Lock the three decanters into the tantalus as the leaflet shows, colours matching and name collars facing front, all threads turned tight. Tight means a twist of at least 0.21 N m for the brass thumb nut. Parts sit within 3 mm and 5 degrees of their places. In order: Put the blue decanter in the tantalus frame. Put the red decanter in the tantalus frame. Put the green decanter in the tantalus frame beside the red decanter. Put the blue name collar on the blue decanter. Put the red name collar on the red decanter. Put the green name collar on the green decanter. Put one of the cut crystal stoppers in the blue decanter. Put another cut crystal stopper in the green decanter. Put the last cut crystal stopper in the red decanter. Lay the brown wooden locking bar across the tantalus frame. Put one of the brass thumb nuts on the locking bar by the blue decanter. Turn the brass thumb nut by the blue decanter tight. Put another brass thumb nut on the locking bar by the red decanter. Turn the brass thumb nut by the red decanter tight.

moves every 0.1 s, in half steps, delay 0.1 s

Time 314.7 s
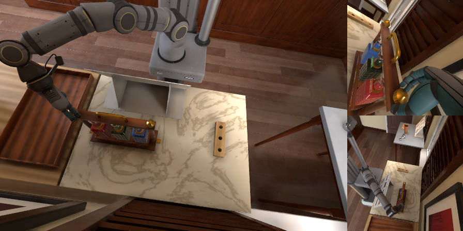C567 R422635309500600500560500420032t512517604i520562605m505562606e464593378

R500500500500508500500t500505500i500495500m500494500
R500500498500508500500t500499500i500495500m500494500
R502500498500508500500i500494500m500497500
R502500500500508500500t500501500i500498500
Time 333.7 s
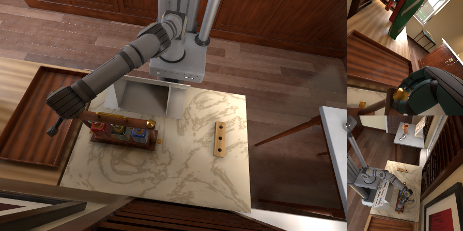C567 R422636309500600500423500564021t513522604i520555605m505556605e492596356

R502498500
hold
Rt500508498i499495499m500496499
R502498500500496500500t500503500i500498500m500499500
R502498500500490500500t500499500i500501500m500501500
R502498500500470500500t500499500i500501500
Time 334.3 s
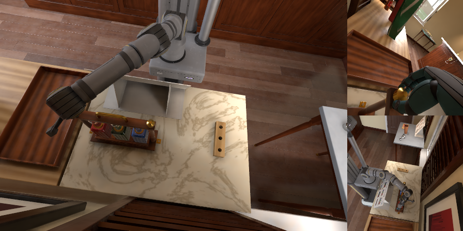C567 R422636309500600500423500564023t513521605i521557606m505557606e492596356

R502498500500444500500t500498500i500502500m500501500
R500498500500410500500t500497500i500502500m500502500
R502500502500384500500t500495500i500505500m500506500
R502502502500368500500
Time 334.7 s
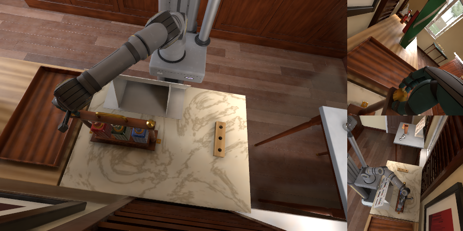C567 R422635309500600500405500530029t513518605i521560606m505560606e501584361

R502502502500360500500
R502502500500358500500t499499500m500501500
R502500500498356500500
R500498500498356500500
